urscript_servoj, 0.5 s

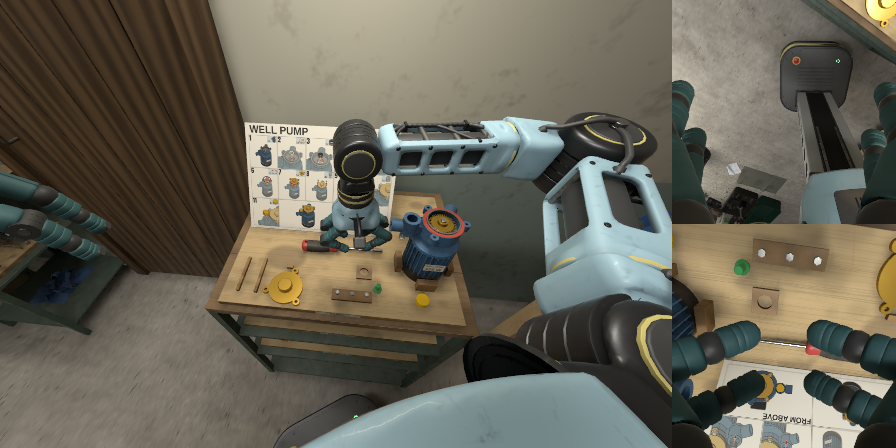R joints 99 57 -95 125 95 -92 0, 381 -190 987, -2 -4 -100, 38 93 -5, 24, tips 19 -20 109, 19 20 109, -19 20 109, -19 -20 109. L joints 152 49 -116 110 -47 100 -35, 362 196 1205, 0 0 -100, 0 -100 0, 112, tips 19 66 131, 19 -66 131, -19 -66 131, -19 66 131. Torso joints 698. Base. Head -24 49. Camera 124 -32 1396, 60 -27 -75, -41 -91 0
servoj([1.7193, 0.9966, -1.6549, 2.1794, 1.6631, -1.6055, -0.0060]) # right
rq_move(199) # right
set_thumb([0.019, -0.020, 0.109]) # right
set_index([0.019, 0.020, 0.109]) # right
set_middle([-0.019, 0.020, 0.109]) # right
set_ring([-0.019, -0.020, 0.109]) # right
servoj([2.6509, 0.8637, -2.0250, 1.9230, -0.8175, 1.7452, -0.6028]) # left
rq_move(0) # left
set_thumb([0.019, 0.066, 0.131]) # left
set_index([0.019, -0.066, 0.131]) # left
set_middle([-0.019, -0.066, 0.131]) # left
set_ring([-0.019, 0.066, 0.131]) # left
set_torso([0.698])
set_base([0.000, 0.000, 0.0000])
set_head([-0.4212, 0.8498])

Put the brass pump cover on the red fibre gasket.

servoj([1.5682, 0.5374, -1.7297, 1.8507, 1.5241, -1.4271, -0.1839]) # right
rq_move(200) # right
servoj([2.6522, 0.8642, -2.0239, 1.9216, -0.8151, 1.7472, -0.6029]) # left
set_torso([0.697])
set_base([0.000, 0.000, 0.0003])
